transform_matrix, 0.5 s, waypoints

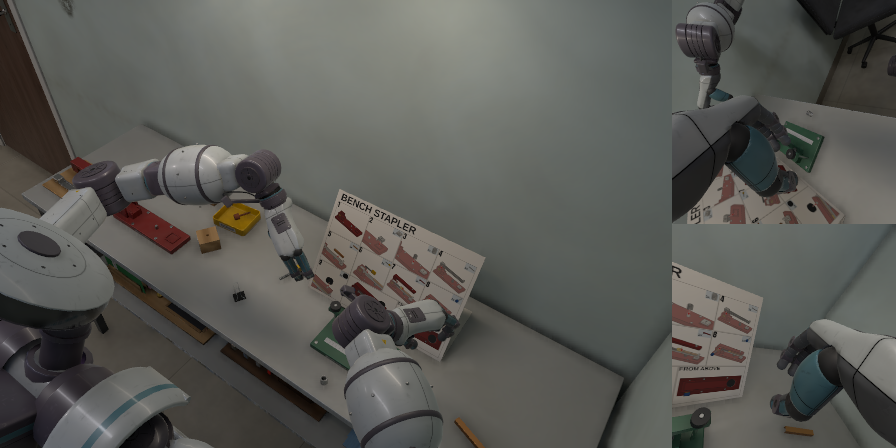R 646 -428 219, 28 -11 -95, 78 -56 29, 43, tips 21 26 153, 34 90 154, 9 90 155. L 649 -73 221, 28 -13 -95, 52 85 4, 44, tips 21 -26 153, 33 -90 155, 9 -91 155. Base. Camera -37 -653 1250, 58 40 -71, 58 -82 1
right matrix: 0.567 0.776 0.277 0.646 0.821 -0.561 -0.110 -0.428 0.070 0.290 -0.955 0.219; gripper: 0.043; thumb: 0.021 0.026 0.153; index: 0.034 0.090 0.154; middle: 0.009 0.090 0.155
left matrix: -0.804 0.524 0.282 0.649 0.509 0.851 -0.132 -0.073 -0.309 0.038 -0.950 0.221; gripper: 0.044; thumb: 0.021 -0.026 0.153; index: 0.033 -0.090 0.155; middle: 0.009 -0.091 0.155
base: 0.000 0.000 0.000

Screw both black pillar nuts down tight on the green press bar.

right matrix: 0.571 0.772 0.280 0.647 0.818 -0.563 -0.115 -0.429 0.069 0.295 -0.953 0.218; thumb: 0.021 0.027 0.153; index: 0.034 0.089 0.154; middle: 0.009 0.089 0.155
left matrix: -0.807 0.519 0.280 0.650 0.502 0.854 -0.136 -0.071 -0.310 0.030 -0.950 0.219; thumb: 0.022 -0.026 0.153; index: 0.033 -0.091 0.155
base: 0.000 0.000 0.001
